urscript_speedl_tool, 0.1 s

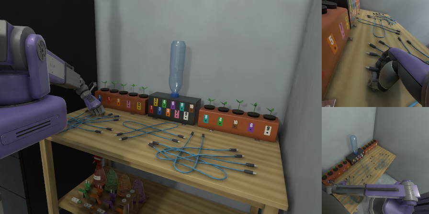R -334 446 1236, 32 90 29, 63 3 -78, 8, tips 17 29 104, 18 67 105, 6 36 87, -9 32 78, -18 32 70. Base. Camera 444, 1 30 96, 100 -5 0

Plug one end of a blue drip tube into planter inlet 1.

speedl(in_tool([0.000, 0.000, 0.000, 0.00, 0.00, 0.00]), a=5)
rq_move(235)
set_thumb([0.000, 0.000, 0.000])
set_index([0.000, 0.000, 0.000])
set_middle([0.000, 0.000, 0.000])
set_ring([0.000, 0.000, 0.000])
set_little([0.000, 0.000, 0.000])
set_base([0.000, 0.000, 0.00])
